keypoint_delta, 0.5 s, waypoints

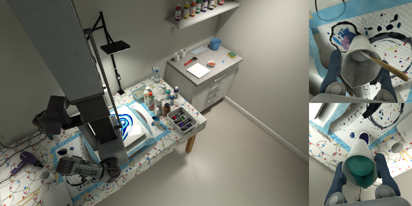R -780 1090 643, 0 100 0, 15 0 -99, 56. L -571 1364 451, 0 100 0, -99 0 -10, 72. Base. Camera 1452, -2 76 65, 100 3 0

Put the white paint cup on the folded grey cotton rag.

R500499500501501496499501505 L500500500522500502477500498 B500500500
